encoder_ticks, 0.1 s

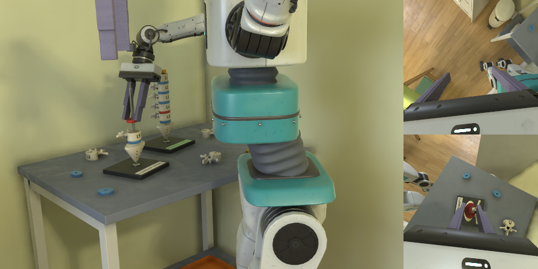R joints 90 94 -100 118 -78 61 -41, 380 -353 935, 21 37 -90, 86 -50 -1, 34. L joints 13 124 16 113 133 -101 28, 293 370 1212, 0 0 -100, 0 -100 0, 128. Torso joints 396. Base. Camera 154 1223 1287, 1 -97 -26, -100 0 -4
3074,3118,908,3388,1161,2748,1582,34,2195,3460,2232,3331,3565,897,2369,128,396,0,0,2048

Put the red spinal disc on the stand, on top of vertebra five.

3046,3109,888,3380,1145,2703,1573,24,2195,3460,2232,3331,3565,897,2369,128,396,0,0,2048
